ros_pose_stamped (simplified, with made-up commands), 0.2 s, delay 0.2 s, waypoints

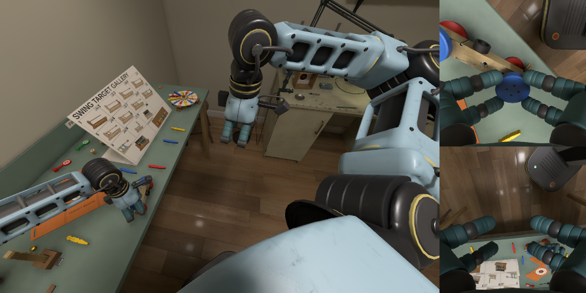R 334 -232 317, 0 0 -100, -64 77 0, 35, tips 19 -26 110, 19 26 110, -19 26 110, -19 -26 110. L 448 104 45, 0 0 -100, -100 -1 0, 20, tips 19 18 108, 19 -18 108, -19 -18 108, -19 18 108. Base. Head -32 50. Camera 119 -42 619, 54 -34 -77, -53 -85 0
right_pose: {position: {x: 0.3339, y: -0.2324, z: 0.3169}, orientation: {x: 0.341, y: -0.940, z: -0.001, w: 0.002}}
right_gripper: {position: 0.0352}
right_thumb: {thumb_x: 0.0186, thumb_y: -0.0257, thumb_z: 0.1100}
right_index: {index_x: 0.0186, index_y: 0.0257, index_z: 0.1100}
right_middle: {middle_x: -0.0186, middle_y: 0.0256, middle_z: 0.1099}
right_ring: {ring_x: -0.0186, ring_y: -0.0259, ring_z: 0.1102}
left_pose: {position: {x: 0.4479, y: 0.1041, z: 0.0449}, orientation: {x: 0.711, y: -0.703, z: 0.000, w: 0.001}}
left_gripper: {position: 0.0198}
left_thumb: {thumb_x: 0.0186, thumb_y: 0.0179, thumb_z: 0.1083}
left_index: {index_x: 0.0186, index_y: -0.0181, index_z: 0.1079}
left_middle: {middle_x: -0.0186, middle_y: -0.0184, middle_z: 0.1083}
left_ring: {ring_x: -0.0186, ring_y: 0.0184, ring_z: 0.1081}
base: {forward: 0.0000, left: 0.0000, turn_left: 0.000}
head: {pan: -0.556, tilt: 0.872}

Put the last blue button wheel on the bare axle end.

right_pose: {position: {x: 0.3339, y: -0.2327, z: 0.3167}, orientation: {x: 0.341, y: -0.940, z: -0.002, w: 0.000}}
right_gripper: {position: 0.0353}
right_thumb: {thumb_x: 0.0186, thumb_y: -0.0262, thumb_z: 0.1093}
right_index: {index_x: 0.0186, index_y: 0.0261, index_z: 0.1094}
right_middle: {middle_x: -0.0186, middle_y: 0.0259, middle_z: 0.1098}
right_ring: {ring_x: -0.0186, ring_y: -0.0268, ring_z: 0.1100}
left_pose: {position: {x: 0.4480, y: 0.1038, z: 0.0364}, orientation: {x: 0.711, y: -0.703, z: 0.000, w: 0.001}}
left_gripper: {position: 0.0054}
left_thumb: {thumb_x: 0.0186, thumb_y: 0.0162, thumb_z: 0.1077}
left_index: {index_x: 0.0186, index_y: -0.0156, index_z: 0.1067}
left_middle: {middle_x: -0.0186, middle_y: -0.0152, middle_z: 0.1069}
left_ring: {ring_x: -0.0186, ring_y: 0.0157, ring_z: 0.1069}
base: {forward: 0.0003, left: 0.0002, turn_left: 0.000}
head: {pan: -0.543, tilt: 0.874}
